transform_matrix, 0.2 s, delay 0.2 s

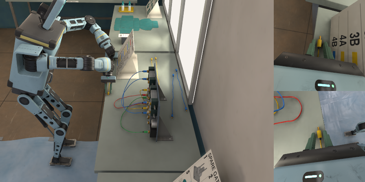R 480 -49 16, 1 -64 -76, -100 -1 0, 26. L 482 454 16, 4 65 -76, 100 -6 0, 26. Base. Camera 667 -1619 1218, 2 80 -61, 100 -1 1
right matrix: 0.003 -1.000 0.007 0.480 -0.765 -0.007 -0.644 -0.049 0.644 -0.004 -0.765 0.016; gripper: 0.026
left matrix: 0.044 0.998 0.038 0.482 0.758 -0.058 0.649 0.454 0.651 0.000 -0.759 0.016; gripper: 0.026
base: 0.000 0.000 0.000

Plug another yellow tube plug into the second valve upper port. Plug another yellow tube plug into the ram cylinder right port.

right matrix: 0.003 -1.000 0.008 0.480 -0.766 -0.008 -0.642 -0.049 0.642 -0.004 -0.766 0.013; gripper: 0.000
left matrix: 0.044 0.998 0.037 0.482 0.763 -0.057 0.644 0.454 0.645 0.000 -0.764 0.014; gripper: 0.000
